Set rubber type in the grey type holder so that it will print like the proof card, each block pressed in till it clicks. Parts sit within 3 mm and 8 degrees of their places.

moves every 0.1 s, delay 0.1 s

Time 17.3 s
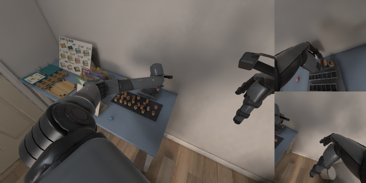C546 R573560298500600500565500576096t517487622i529606623m506607625r482607621e616525213 L537636407500600500484500401002t517466623i525440624m506455563r486457556e452585339

L499503499502499498500
L498506498503498497500
L498509498t504488496
L500511499
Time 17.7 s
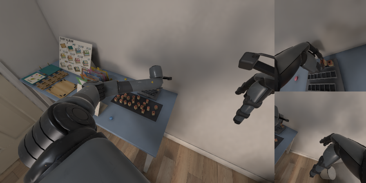C546 R573560298500600500565500576096t517487622i529606623m506607625r482607621e616525213 L537638406503600503486503401002t517466623i525440624m506455563r486457556e451587338

L500512500i499512495
L500510500
L500508500
L500506500t503485495i499514494e500499500
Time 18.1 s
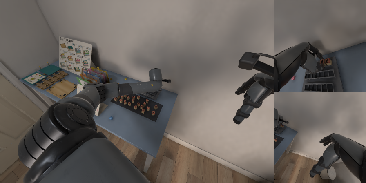C546 R573560298500600500565500576096t517487622i529606623m506607625r482607621e616525213 L537643406503600503486503401002t517466623i525440624m506455563r486457556e452589337

L500503500t503484495i499516494
Lt503483494
Li499517493
hold
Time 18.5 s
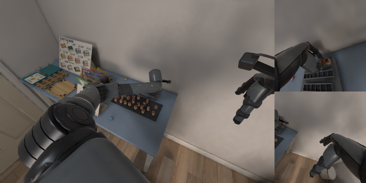C546 R573560298500600500565500576096t517487622i529606623m506607625r482607621e616525213 L537643406503600503486503401002t516466623i525440624m506455563r486457556e452588337

Lt503488496i499513495
Lt501496499i500504499
Lt500501500i500499500
Lt500501500i500499500
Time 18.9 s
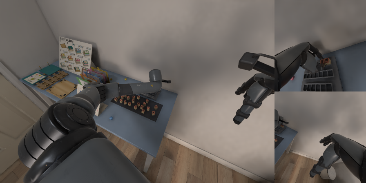C546 R573560298500600500565500576096t517487622i529606623m506607625r482607621e616525213 L537643406503600503486503401003t516467623i525439624m506455563r486457556e452588337

Lt500502500i500498500
Lt500502500i500498500
Lt500503500i500497500
Li500498500m500500501r500500501
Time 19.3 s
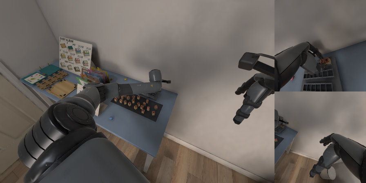C546 R573560298500600500565500576096t517487622i529606623m506607625r482607621e616525212 L537644406503600502486503401007t516469623i525436624m506455563r486457556e452588337

Lt501503500m500501505r500501505
Li500499500m500502507
Lt501502500m500501508r500501505
L500499500m500500506r500501505
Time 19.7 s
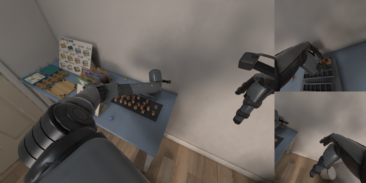C546 R573560298500600500565500576096t517487622i529606623m506607625r482607621e616525213 L537644406503600503486503401010t517472623i525435624m506457570r487458561e452588337

L500497500t500501501m500499504r500501505
L500494500
L500491500m500500501
L499485499m500500501
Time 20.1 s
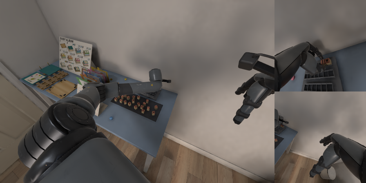C546 R573560298500600500565500576096t517487622i529606623m506607625r482607621e616525213 L537641406503600503486503401011t517473624i525435624m506456574r487459566e451588338

L497480498
L485486494500501500500
L471496488499502500500
L456500482499504500500
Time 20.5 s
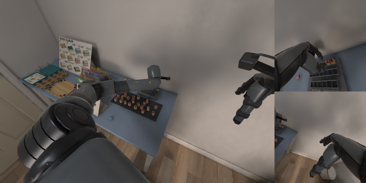C546 R573560298500600500565500576096t517487622i529606623m506607625r482607621e616525213 L530636403503600502485503401011t517473624i525435624m506456575r487459566e443585337

L446500479499505501500e444478486
L443500477499505501500e444469483
L442499476499505501500
L442499476498504501500
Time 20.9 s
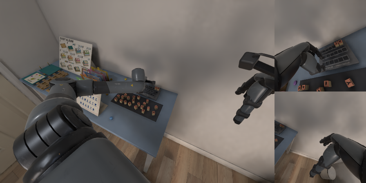C546 R573560298500600500565500576096t517487622i529606623m506607625r482607621e616525212 L506636394502600502477502403011t517473624i525435624m506456575r487459566e419573329

L445500478498504501500
L453503481499504501500
L464507485499503501500
L477508490499502501500e494473493
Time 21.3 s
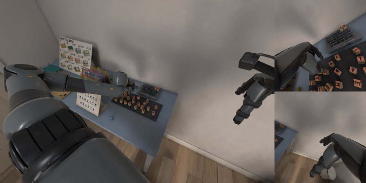C546 R573560298500600500565500576096t517487622i529606623m506607625r482607621e616526213 L486637386500600501472501404011t517473624i525435624m506456575r487459566e406553321

L488507494e498487497
L495505498e499496499
L498503500
hold
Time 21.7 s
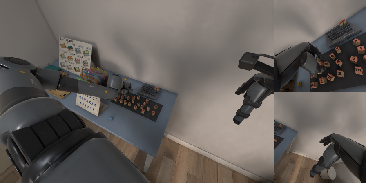C546 R573560298500600500565500576096t517487622i529606623m506607625r482607621e616525213 L483639384500600500471500404011t517473624i525435624m506456575r487459566e406549320

hold
hold
L501507500500501500500
L501513500
L501514500500501500500
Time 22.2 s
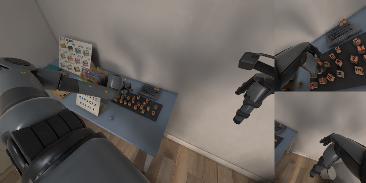C546 R573560298500600500565500576096t517487622i529606623m506607625r482607621e616525213 L483641384500600500470500405011t517473624i525435624m506456575r487459566e405553320

L500512500t500496500i500501501
L501508500t500494500i500503501
L500504499i500504500
Lt500498499
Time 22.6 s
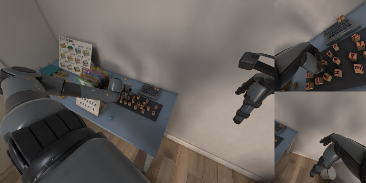C546 R573560298500600500565500576096t517487622i529606623m506607625r482607621e616525213 L484646384500600500469500405006t517469624i525436625m506456575r487459566e405558320

L500500500t500493498i499508498m500500499r500500499
Lt501488496i499512496m500500497r500500497
L500498500t502483495i499516494
L500491500t503483495i499516494m500500497r500500497
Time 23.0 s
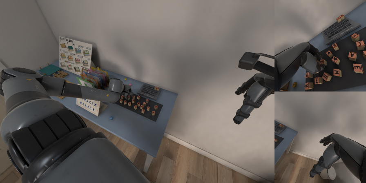C546 R573560298500600500565500576096t517487622i529606623m506607625r482607621e616525213 L484646384500600500470500405002t516466623i525440625m506456573r487459564e405558320

L500483500t503484495i499515494m500500497r500500497
L499477500t504486496i499514495m500500497
L502474501500501500500t504488496i499513495m500500497r500500497
L512480503500509500500t504490497i499511496m500500497
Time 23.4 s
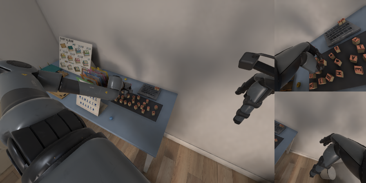C546 R573560298500600500565500576096t517487622i529606623m506607625r482607621e616525213 L483638384500600500469500405001t515465623i525440625m506456569r487459561e406546320

L522487507500518500500t503491497i499510496m500500497r500499497
L532494511499527500500i499509497m500500497
L539499513499533500500t503491498m500500497r500499498
L543500514500536499500t503490497i499510496r500499498
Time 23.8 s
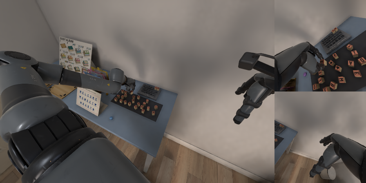C546 R573560298500600500565500576096t517487622i529606623m506607625r482607621e616525213 L494634388499600499441499419002t516466623i525440625m506456565r487458558e410551325

L544499514501536499500t503489497i499511496m500499498
L544498513501536500500
L544499513500536500500
L544499513500537499500
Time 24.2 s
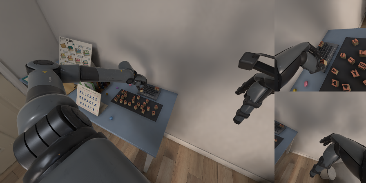C546 R573560298500600500565500576096t517487622i529606623m506607625r482607621e616525213 L513634393499600500408499461002t516466623i525440624m506455563r486458556e424563336

L543500512500536499500
L536501509501530500500
L528502507501523500500
L518504505501513500500
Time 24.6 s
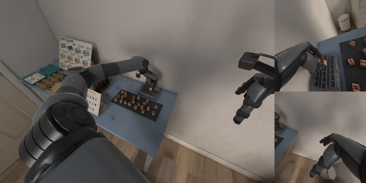C546 R573560298500600500565500576096t517487622i529606623m506607625r482607621e616525212 L530634398500600500400500508002t516466623i525440624m506455563r486458556e445573342

L510505502500505500500
L503505501
L501502501501499500500
hold
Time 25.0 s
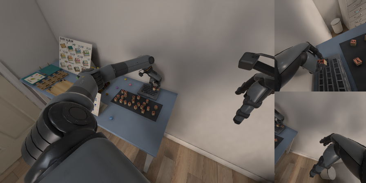C546 R573560298500600500565500576096t517487622i529606623m506607625r482607621e616525213 L534636399500600500401500516002t516466623i525440624m506455563r486458556e450574343

hold
L499500500
hold
hold
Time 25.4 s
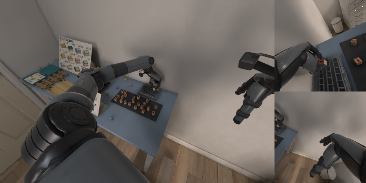C546 R573560298500600500565500576096t517487622i529606623m506607625r482607621e616525213 L534636399500600500401500516002t516466623i525440624m506455563r486458556e450574343

hold
L501502500499498499500
L501505499498496499500
L501509499
L500512500500499500500
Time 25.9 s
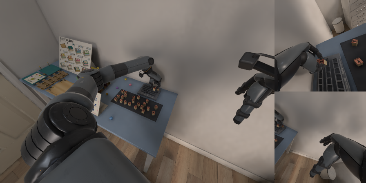C546 R573560298500600500565500576096t517487622i529606623m506607625r482607621e616525213 L534637399501600499401501512002t516466623i525440624m506455563r486458556e450575343

L500512500
L500510499
L500508500
L500506500
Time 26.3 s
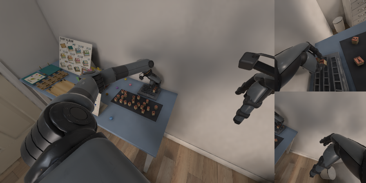C546 R573560298500600500565500576096t517487622i529606623m506607625r482607621e616525213 L534642399501600499401501512002t516466623i525440624m506455563r486458556e451577342

L500503500
hold
hold
Lt502494498i499506498
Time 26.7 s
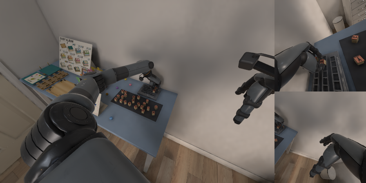C546 R573560298500600500565500576096t517487622i529606623m506607625r482607621e616525213 L534643399501600499401501512002t516466623i525440624m506455563r486458556e451578342

Lt500501500i500501500
Li500499500
Lt500501500i500498500
Lt500502500i500498500
Lt500503500i500497500
Lt500503500i500497500
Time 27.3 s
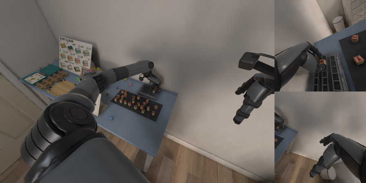C546 R573560298500600500565500576096t517487622i529606623m506607625r482607621e616525213 L534644399501600499401501512007t516469623i525437625m506455563r486458556e451578342

Lt500503500i500498500m500501502r500501502
Lt501503500m500501507r500501505
Lm500502507r500502508
Lm500501507
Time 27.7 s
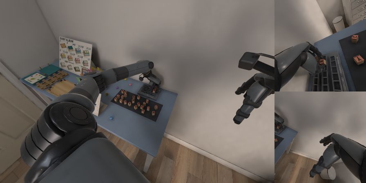C546 R573560298500600500565500576096t517487622i529606623m506607625r482607621e616525213 L534644399501600499401501512010t516473623i525435625m506456569r487459561e451578342

Lm500500505r500501505
Lm500499504
L500499500r500500502
L500496500
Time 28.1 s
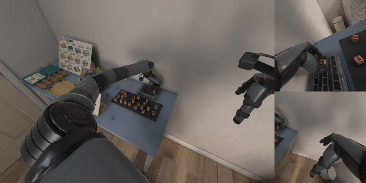C546 R573560298500600500565500576096t517487622i529606623m506607625r482607621e616525213 L534644399501600499401501512011t517473623i525435625m506456574r487460566e451578342

L500493500
L500488500
L500481500
L498482498500494500500
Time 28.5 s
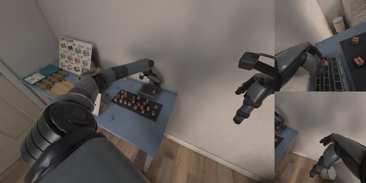C546 R573560298500600500565500576096t517487622i529606623m506607625r482607621e616525212 L534638399501600499401501512011t517473623i525435625m506456574r487460567e450576343

L495491494500485500500e475489497
L491499490500476501500
L489501486500469501500
L489501482500465500500e465500485
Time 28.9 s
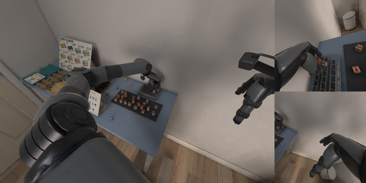C546 R573560298500600500565500576096t517487622i529606623m506607625r482607621e616525212 L531636395500600499402499479011t517473623i525435625m506456574r487460567e437571340

L490500481500463499500e471510483
L490500483500463499500
L490500483500462500500
L490501483500462501500
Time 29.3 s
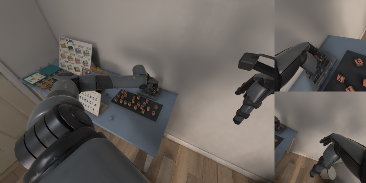C546 R573560298500600500565500576096t517487622i529606623m506607625r482607621e616526213 L527636388501600499429500430011t517473623i525435625m506456574r487460567e427575334

L490501484501462501500
L489500485501462501500
L489501484500462501500
L490502486499465501500
